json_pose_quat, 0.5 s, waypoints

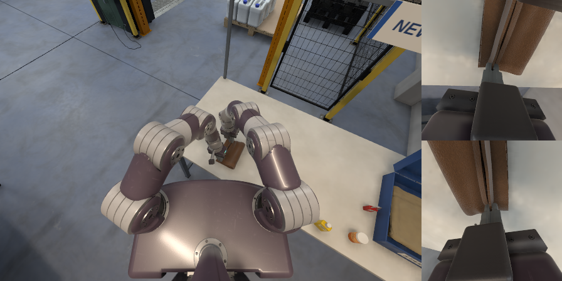R 492 -129 839, -11 -22 -97, 42 87 -24, 4. L 370 -58 841, -10 -22 -97, -43 -87 24, 4. Base. Head 0 62. Camera 8 -1 1749, 47 0 -88, 0 -100 0
{"right": {"position": [0.492, -0.129, 0.839], "rotation": [0.028, -0.220, -0.968, 0.119], "gripper": 0.004}, "left": {"position": [0.370, -0.058, 0.841], "rotation": [0.120, 0.967, -0.226, -0.024], "gripper": 0.004}, "base": [0.000, 0.000, 0.000], "head": [-0.001, 1.084]}

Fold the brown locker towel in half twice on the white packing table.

{"right": {"position": [0.493, -0.127, 0.837], "rotation": [0.029, -0.220, -0.967, 0.122], "gripper": 0.000}, "left": {"position": [0.370, -0.057, 0.838], "rotation": [0.122, 0.966, -0.227, -0.024], "gripper": 0.002}}
